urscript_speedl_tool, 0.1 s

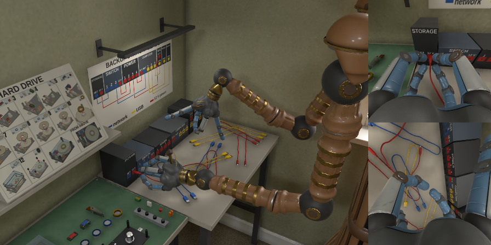R 45 843 1430, -42 90 -4, -9 0 100, 8, tips 0 -15 160, 141 0 162, 0 13 159, -142 0 161. L -168 933 1238, -88 19 44, 20 -69 70, 27, tips 0 23 179, 23 0 179, 0 -23 179, -23 0 179. Base. Camera 1011, 0 49 87, 100 0 0

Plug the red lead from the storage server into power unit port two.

speedl(in_tool([0.067, -0.111, 0.234, 0.28, -0.41, -1.15]), a=5) # right
rq_move(238) # right
set_thumb([0.000, -0.024, 0.025]) # right
set_index([0.028, 0.000, -0.018]) # right
set_middle([0.000, 0.048, 0.041]) # right
set_ring([-0.031, 0.000, -0.033]) # right
speedl(in_tool([0.154, 0.034, -0.074, 0.04, -0.14, 0.06]), a=5) # left
rq_move(200) # left
set_thumb([0.000, 0.000, 0.000]) # left
set_index([0.000, 0.000, 0.000]) # left
set_middle([0.000, 0.000, 0.000]) # left
set_ring([0.000, 0.000, 0.000]) # left
set_base([0.000, 0.000, 0.00])
